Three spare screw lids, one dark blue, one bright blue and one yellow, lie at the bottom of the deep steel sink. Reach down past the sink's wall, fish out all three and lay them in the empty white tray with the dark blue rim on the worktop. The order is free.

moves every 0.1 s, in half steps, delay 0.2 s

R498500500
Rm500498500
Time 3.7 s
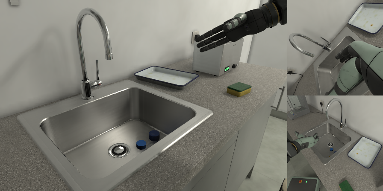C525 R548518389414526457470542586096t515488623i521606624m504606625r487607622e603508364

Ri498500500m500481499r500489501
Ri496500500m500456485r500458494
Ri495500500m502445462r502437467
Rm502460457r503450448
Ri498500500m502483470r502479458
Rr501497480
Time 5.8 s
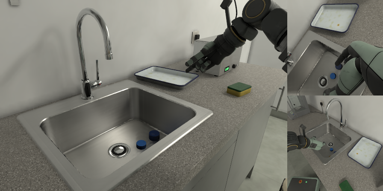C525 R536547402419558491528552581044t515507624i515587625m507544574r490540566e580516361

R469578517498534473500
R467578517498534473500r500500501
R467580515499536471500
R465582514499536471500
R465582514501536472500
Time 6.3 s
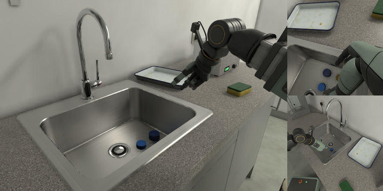C525 R530565407433573510558544568044t515506624i515587625m506544575r490540566e563525360

R465584514500536474500
R465584512500536474500
R465586512502536474500
R465586512502536474500
R465586512502536474500
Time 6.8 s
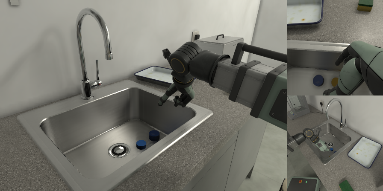C525 R523585410454585527582529548045t515506624i515587625m506544575r490540566e542538362

R465588512504536474500
R465588512504536474500
R465588512504534474500
R467580513504532476500
R472568510504528478500
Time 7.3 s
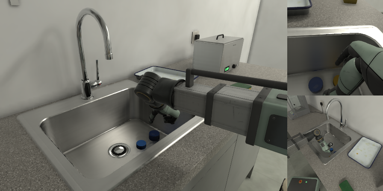C525 R517605414481590539597510524045t515506624i515587625m506544575r490540566e519556368

R481546507502520486500
R489524502
hold
hold
hold
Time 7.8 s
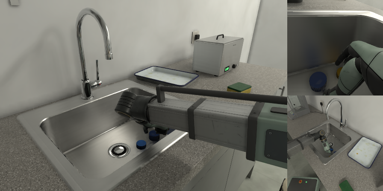C525 R513615415495590542599500510045t515506624i515587625m506544575r490540566e508567372

R500500502
R497512518
R492526533
R491542543
R491548543t500502500i500497500
R494548534500500498500t500505500i500494500
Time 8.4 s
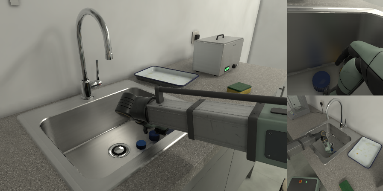C525 R512619420495591542599500510045t515506624i515587625m506544575r490540566e507570377

R496540524
R498524512t500504500i500495500
Rt500504500i500495500
Ri500495500
Rt500504500i500495500
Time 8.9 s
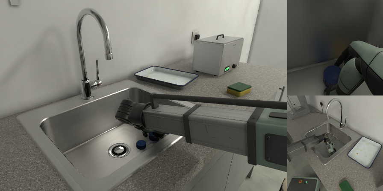C525 R512627425496591542599499510035t515512624i515579625m506544575r490540566e505577381

Rt500504500i500496500
Rt500504500i500496500
Rt500504500i500496500
Rt500503500i500497500m500500499r500500499
Rt501508499i501492499m500500497r500500497
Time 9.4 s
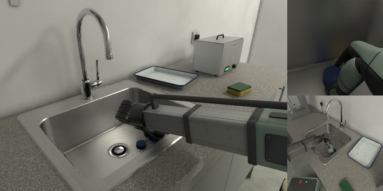C525 R512627425496591542599499510028t515516624i515574625m506544575r490540566e505577381

R498498500t501514498i502487497
R498486500m500500497r500500497
R500472500t501515498i501485497m500500497r500500497
R500452500m500500497r500500497
R500442500t501516497m500500497r500500497
R498452500m500500497r500501497
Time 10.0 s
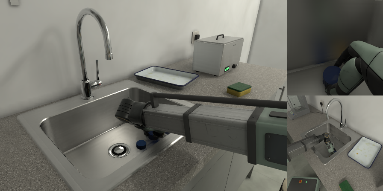C525 R512624425496591542599500510026t515517624i515572625m506544570r490540562e505574381

hold
Rt501515498m500500497r500501497
hold
Rm500500497r500501498
R500494500500498500500
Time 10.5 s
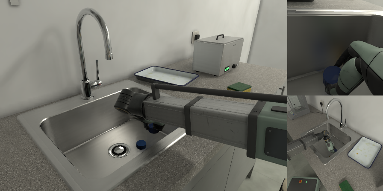C525 R512617425496591542599500510026t515517624i515573625m506544566r490541557e505569381

R498470500502494502500
R498438500503490507500m500501499r500501500
R496406501507484509500
R495386505508480512500
R496376513510478514500
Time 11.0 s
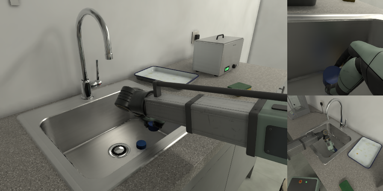C525 R511611425492590543599502514026t515517625i515573625m506544563r490543556e508561379

R498374524508480513500
R502382547506480511500
R508396572507482507500
R510418597506486503500
R511436613504490499500
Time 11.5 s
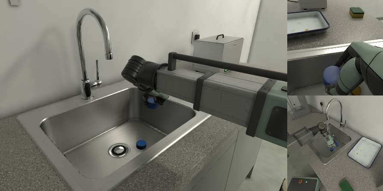C525 R510584431477586545595510530027t515517625i515573625m506545563r490543556e516539381

R512452622501494496500
R511464626501496496500
R509470627501496494500
R509476631501496494500
R509484631499498492500
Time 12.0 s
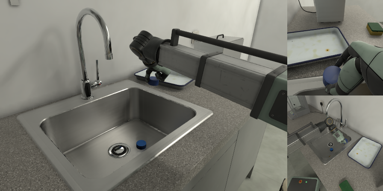C525 R513571457475586544593508537026t515518625i515573625m506545563r490543556e517530405

R507492631499498492500
R505504631499498492500
R505518629497498491500
R505536616495498493500
R503552602495498493500
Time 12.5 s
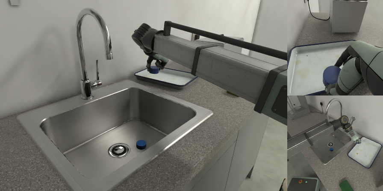C525 R514570486479588543592503539026t515518625i515573625m506545563r490543556e514529433

R502558575497498493500
R499554553497498495500
R499540530
R499526516498500498500t500511498i502489498
R499512506t500504500i501496500
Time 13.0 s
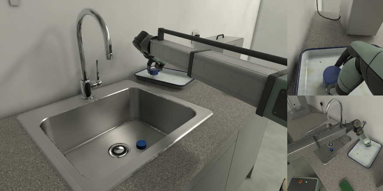C525 R515581505483590539592500540026t515518625i515573625m506545563r490543556e512539451

Rt500499500i499500500
Ri499501500
Rt500499500
Ri500501500
Rt500497500i500503500
